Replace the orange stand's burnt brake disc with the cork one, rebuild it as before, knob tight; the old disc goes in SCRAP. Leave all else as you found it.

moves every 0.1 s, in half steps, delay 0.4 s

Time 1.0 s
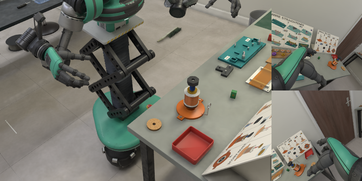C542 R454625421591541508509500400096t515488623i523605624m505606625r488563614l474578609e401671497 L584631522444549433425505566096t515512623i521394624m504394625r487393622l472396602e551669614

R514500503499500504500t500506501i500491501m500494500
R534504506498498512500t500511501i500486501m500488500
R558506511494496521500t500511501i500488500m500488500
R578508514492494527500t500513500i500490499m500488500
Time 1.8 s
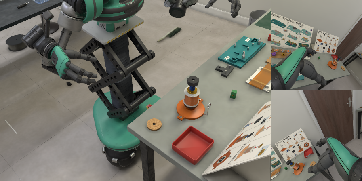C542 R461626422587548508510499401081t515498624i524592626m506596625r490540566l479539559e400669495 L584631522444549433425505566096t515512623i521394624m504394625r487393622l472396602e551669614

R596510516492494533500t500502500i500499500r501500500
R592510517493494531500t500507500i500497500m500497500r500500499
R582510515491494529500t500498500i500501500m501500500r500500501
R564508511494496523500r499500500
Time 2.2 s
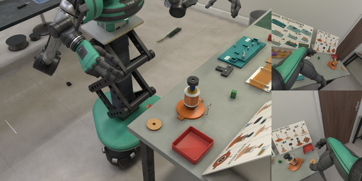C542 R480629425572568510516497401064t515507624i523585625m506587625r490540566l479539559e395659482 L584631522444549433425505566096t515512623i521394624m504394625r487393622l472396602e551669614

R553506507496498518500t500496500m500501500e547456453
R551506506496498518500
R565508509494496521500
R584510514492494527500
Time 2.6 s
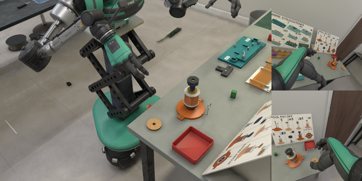C542 R499632428554584509522497402055t515513624i523583625m506583625r490540566l479539559e396637463 L584631522444549433425505566096t515512623i521394624m504394625r487393622l472396602e551669614

R598510517490492533500
R602510518489492534500
R599512520490494533500
R593514519491494531500
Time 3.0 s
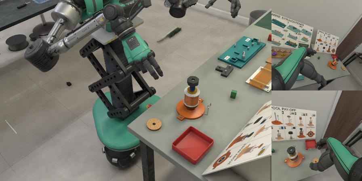C542 R510635429540591507524497403060t515509624i523584625m506584625r490540566l479539559e411633454 L584631522444549433425505566096t515512623i521394624m504394625r487393622l472396602e551669614

R577510516492496527500
R558508511495496519500
R534506506496498511500
R513502500
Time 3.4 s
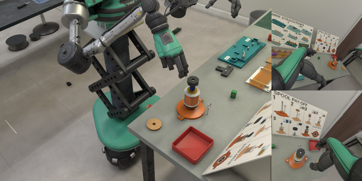C542 R531637432516599504530499405060t515509624i523584625m506584625r490540566l479539559e442633450 L585631522444549433425505566096t515512623i521394624m504394625r487393622l472396602e552669614

hold
hold
R499504502
R497522503
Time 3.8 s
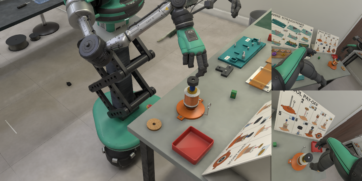C542 R543640434500600500533500405060t515509624i523584625m506584625r490540566l479539559e459629452 L585631522444549433425505566096t515512623i521394624m504394625r487393622l472396602e551669614

R495542502
R495548502
R496544500t500503500i500497500m500497500e483516500
R497540501t500509500i500492500m500492500e485512501
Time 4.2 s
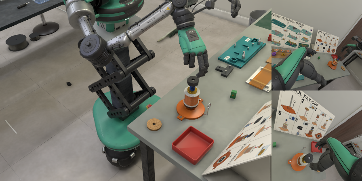C542 R544640434500600500532500405060t515509624i523584625m506584625r490540566l479539559e459629452 L584631522444549433425505566096t515512623i521394624m504394625r487393622l472396602e551669614

R499536502t500512500i500488500m500488500
R499522502t500511500i500488500m500488500
Rt500502500i500499500m500499500
R500500500t501512498i500495499m500495498r500500498l500500499
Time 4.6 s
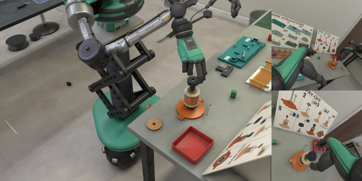C542 R543649434500600500532500405059t515510624i523584625m506584625r490540566l479539559e456633452 L584631522444549433425505566096t515512623i521394624m504394625r487393622l472396602e551669614

Rt502524493i499489497m500489496r500500497l500500497
Rt503533489i498484496m500484494l501500497
Rr500500497
Rt504532489i498482496m499484495r500500497l501501497
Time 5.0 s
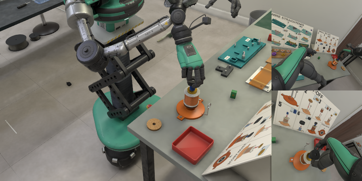C542 R543654434500600500532500405039t515520625i524574626m506573626r490540566l479539559e454635453 L584631522444549433425505566096t515512623i521394624m504394625r487393622l472396602e551669614

hold
Rt504531489i498483496r500500497
R500500500500492500500t504529490i498485496m500486495r500501497l500500498
R500500500502454501500t503526492i499486497m500488496
R500500500502412501500t502524493i499487497m500489496r500501497l500501498
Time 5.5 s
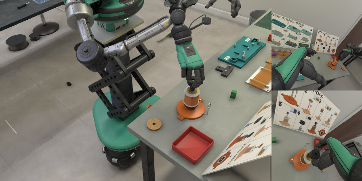C542 R543654435500600500533500405034t515523624i523572625m506571624r490540562l479539556e454635453 L584631522444549433425505566096t515512623i521394624m504394625r487393622l472396602e551669614

R500500500500390500500t502523494i499488497m500490497
R499500502501386498500t501521494i499489497r500501498
R499500502501386498500m500491497l500501499
R500500500501386498500t501515496i499492498m500493498
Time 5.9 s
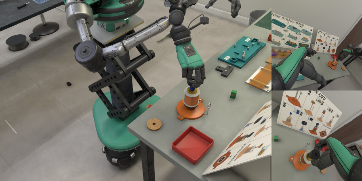C542 R543654434500600500545500411034t515523624i523571625m506571625r490541559l479540553e451635452 L584631522444549433425505566096t515512623i521394624m504394625r487393622l472396602e551669614

R500498500500386500500t500505500i500497500m500497500
R499498502500394500500t500499500i500501500m500501500r500499501l500499501
R499498502501432498500t500499500i500501500
Rt500499500i500502500m500502500
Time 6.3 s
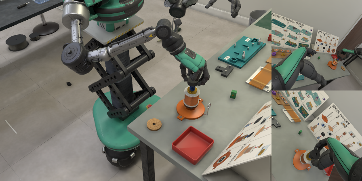C542 R543654434499600500596501472034t515523624i524572625m506571625r490541557l478541551e441635450 L584631522444549433425505566096t515512623i521394624m504394625r487393622l472396602e551669614

R499498502500496500500t500499500i500502500m500502500
Rt500494500i500505500m500506500r500500501l501500501
R500500500t500492500i500508500m500509500r500500504
Ri500506500m500507500r500499504l501499505
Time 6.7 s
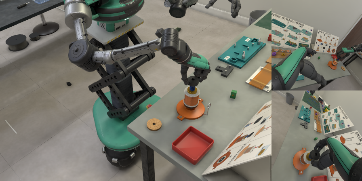C542 R543654434500600500591500541038t516520624i524573625m506572625r490541557l478541552e449632450 L585631522444549433425504566096t515512623i521394624m504394625r487393622l472396602e551669614

Rr500500506
Rt500499500l500499503
R511500498m501500500r500501503l500500502
R533500493r500500502l500500502
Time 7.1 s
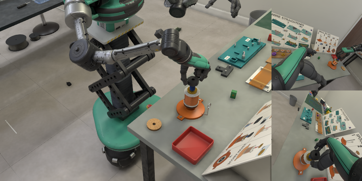C542 R543654435500600500590500543048t516515624i524578625m506578625r490540559l478540553e449632451 L584631522444549433425505566096t515512623i521394624m504394625r487393622l472396602e551669614

R544498495
R544498501
R541498511t499505500l500500501
R535498521t500509500
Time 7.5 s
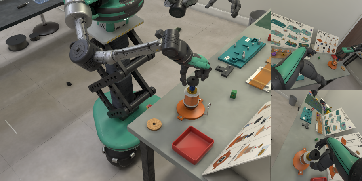C542 R543654434500600500591500543055t515512624i524581625m506582625r490540564l479539557e450632451 L584631522444549433425505566096t515512623i521394624m504394625r487393622l472396602e551669614

R526498533t503511500
R514498537t507512500
R498498535t510510501
R482500532t513506501e473510492
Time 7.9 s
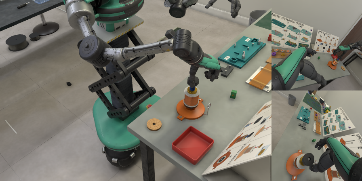C542 R551654433500600500591500542062t513504624i524581625m507582625r490540566l479539559e459630452 L584631521444549433425505566096t515512623i521394624m504394625r487393622l472396602e551669614

R468500518t512500501
R461502503t509495501
R459502489t505490501
R461504477t501486501
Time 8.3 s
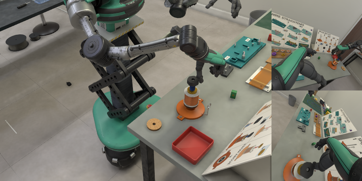C542 R556654439500600500590500543048t509518623i524581625m507582625r490540566l478539559e461630453 L585631522444549433425504566096t515512623i521394624m504394625r487393622l472396602e551669614

R472504466t496483501
R484504462t495483501
R501502464t492486501
R517502472t492493500
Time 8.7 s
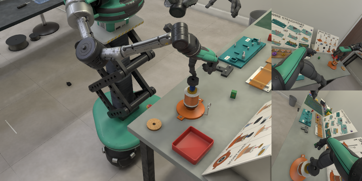C542 R550653442500600500590500543041t524526623i524581625m507582625r490540566l478539559e454632452 L585631522444549433425505566096t515512623i521394624m504394625r487393622l472396602e551669614

R526500486t492502500
R532498499t495506500
R534496511t496509500
R533496521t499511500
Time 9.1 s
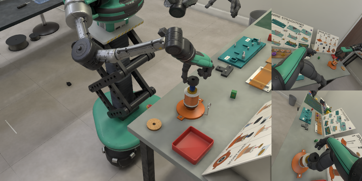C542 R546653435500600500591500542059t522507624i524581625m507582625r490540566l478539559e452631451 L584631522444549433425505566096t515512623i521394624m504394625r487393622l472396602e551669614

R527498531t502514500
R514498537t507514500
R498498540t511513501
R482498532t512506501
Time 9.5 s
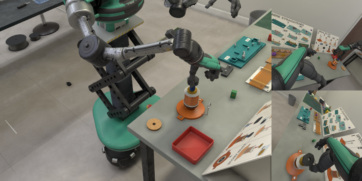C542 R551654433500600500591500543064t514503624i524581625m507582625r490540566l478539559e459629452 L584631522444549433425505566096t515512623i521394624m504394625r487393622l472396602e551669614

R468500516t511500501
R461502501t507495501
R459504489t504491501
R461504477t500486501
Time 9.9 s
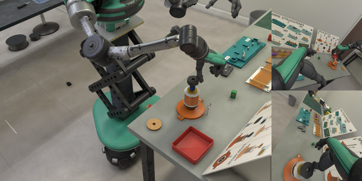C542 R556653439500600500590500543047t509519623i524581625m507582625r490540566l478539559e461630453 L585631522444549433425504566096t515512623i521394624m504394625r487393622l472396602e551669614

R469504467t495483501
R484504462t494482501
R499502461t492485501
R517500470t491492500
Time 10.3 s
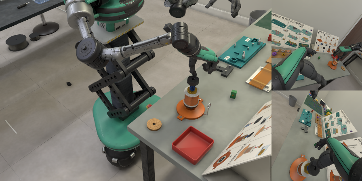C542 R550653442500600500590500543040t524526623i524581625m507582625r490540566l478539559e454632452 L585631522444549433425505566096t515512623i521394624m504394625r487393622l472396602e551669614

R526500486t491500500
R532498499t495505500
R533496510t497509500
R533498521t500510500
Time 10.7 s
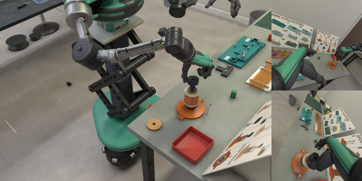C542 R545653436500600500591500542057t524509624i524581625m507582625r490540566l478539559e452632451 L584630522444549433425505566096t515512623i521394624m504394625r487393622l472396602e551669614

R527498531t503512500e514496503
R514498537t507513500
R499498538t512512501
R482498532t513507501
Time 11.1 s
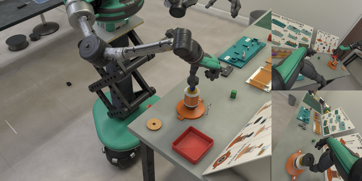C542 R552653433500600500591500542063t512503624i524581625m507582625r490540566l478539559e459630452 L584631522444549433425505566096t515512623i521394624m504394625r487393622l472396602e551669614

R468498518t512500501
R461502503t507495501
R459502489t504490501
R461504477t500486501
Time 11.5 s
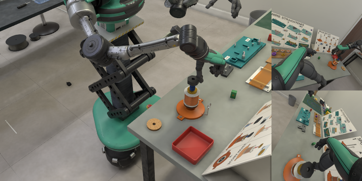C542 R556653439500600500590500543048t508518623i524581625m507582625r490540566l478539559e461630453 L585631522444549433425504566096t515512623i521394624m504394625r487393622l472396602e551669614

R471504468t496483501
R484504462t494482501
R499504461t488485501
R515502471t488492500
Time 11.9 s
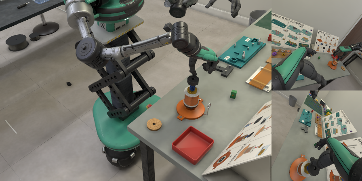C542 R550652442500600500590500543040t524526623i524581625m507582625r490540566l478539559e454632451 L585631522444549433425505566096t515512623i521394624m504394625r487393622l472396602e551669614

R526498486t492501500
R532496499t497506500
R534498511t500507500
R532498523t502509500
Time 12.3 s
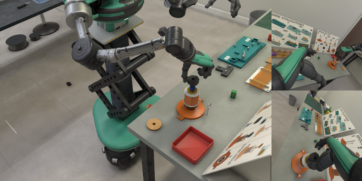C542 R546653435500600500591500542059t521507624i524581625m507582625r490540566l478539559e452631451 L584631522444549433425505566096t515512623i521394624m504394625r487393622l472396602e551669614

R525498531t504511500
R514498537t508513501
R499498538t512512501
R481500534t514507501
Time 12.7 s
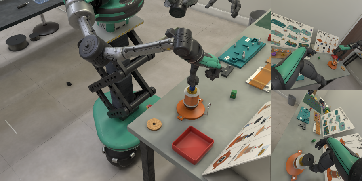C542 R552653433500600500591500543063t511504624i524581625m507582625r490540566l478539559e459629452 L584631522444549433425505566096t515512623i521394624m504394625r487393622l472396602e551669613

R467500520t514501501
R461502503t509496500
R460502487t505491501
R464504476t500488501
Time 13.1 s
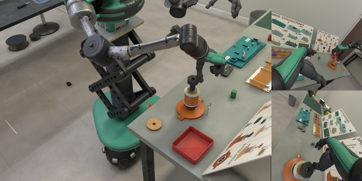C542 R556653439500600500590500543049t508518624i524581625m507582625r490540566l478539559e461630453 L585631522444549433425504566096t515512623i521394624m504394625r487393622l472396602e551669614

R471504468t496484501
R483504464t491484501
R499502463t488486501
R515502471t488493500
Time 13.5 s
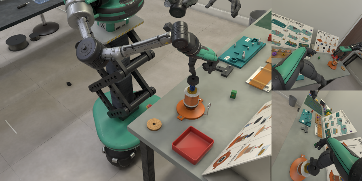C542 R550652442500600500590500543041t525525623i524581625m507582625r490540566l478539559e454632452 L584631522444549433425505566096t515512623i521394624m504394625r487393622l472396602e551669614

R527500484t490498500
R534498500t495502500
R533498510t499506500e528486506
R531498520t502509500
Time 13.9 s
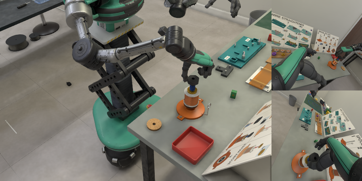C542 R546652435500600500591500542059t522508624i524581625m507582625r490540566l478539559e453632451 L584630522444549433425505566096t515512623i521394624m504394625r487393622l472396602e551669614

R523498530t504512500
R514498537t507513500
R499498538t512512501
R483498534t514508501
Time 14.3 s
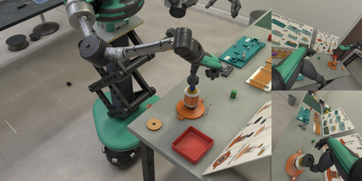C542 R552653434500600500590500543064t511502624i524581625m507582625r490540566l478539559e459629452 L584631522444549433425505566096t515512623i521394624m504394625r487393622l472396602e551669614

R467500520t515501501
R458502504t511496501
R459502489t505492501
R464504476t501488501
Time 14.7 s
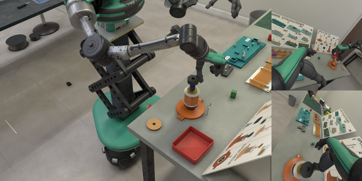C542 R556653438500600500590500543053t505514623i524581625m507582625r490540566l478539559e461629453 L585631521444549433425504566096t515512623i521394624m504394625r487393622l472396602e551669614

R466504464t497485502
R467504456t492484501
R474502461t489487501
R488500481t491496500
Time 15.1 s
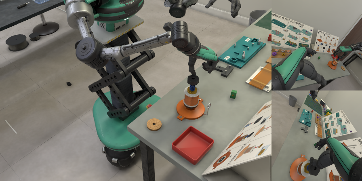C542 R550652442500600500590500543042t525525623i524581625m507582625r490540566l478539559e454632452 L584631522444549433425505566096t515512623i521394624m504394625r487393622l472396602e551669614

R497500497t495502500
Rt497505500
hold
hold
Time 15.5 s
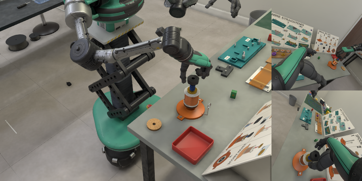C542 R543652434500600500591500542058t520509625i524581625m507582625r490540566l478539559e450632450 L584631522444549433425505566096t515512623i521394624m504394625r487393622l472396602e551669614

R498500499500546500500
R500500500500594500500
R499498502500612500500
R499498502500612500500
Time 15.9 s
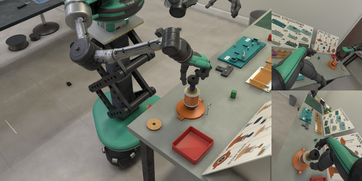C542 R543652434500600500590500543056t515511625i524581625m507582625r490540566l478539559e450632450 L584631522444549433425505566096t515512623i521394624m504394625r487393622l472396602e551669614

R501500503500612500500e504498500
R502500501500614500500t500502500i500497500m500497500
R502498501498614499500t500508500i500492500m500492500
R502496501498606499500t500511500i500488500m500488500
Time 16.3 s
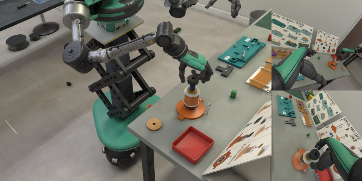C542 R543652434499600500600501490055t515512625i524581625m507582625r490540566l478539559e442633450 L584631522444549433425505566096t515512623i521394624m504394625r487393622l472396602e551669614

R500498500498568499500t500511500i500490500m500490500
R500498500499526502500t500499500i500495500m500495500
Rt502506499m499498499
Rt503520495i499493498m499493497r500500498l501500498
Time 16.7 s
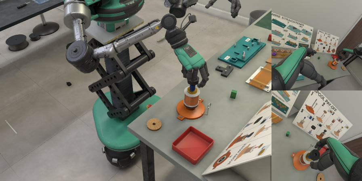C542 R543653434500600501560500420050t515514625i524578625m507578625r490540566l478539559e448634451 L584631522444549433425505566096t515512623i521394624m504394625r487393622l472396602e551669614

R499500502t504532490i498487496m499488495r500500497
Rt504533489i498486496m500487495l501500497
Rt504533489i498483495m500485495r500500497
R501498498500494500500t504531490r500500497l500500498
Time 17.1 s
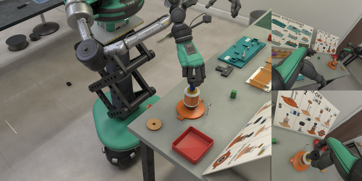C542 R543652434500600500533500406037t514518625i524571626m507571626r490540566l478539559e454634452 L584631522444549433425505566096t515512623i521394624m504394625r487393622l472396602e551669614

R501500498500454500500t503530491i498484496m500486496l500500498
R500500500500412500500t503527492i497486497m500488496r500500497l500500498e436494483
R498500499500390500500t502524494i498489498m500490497l500501498
R498500499500386500500t502520495i498490498m499491497r500501497l500501498
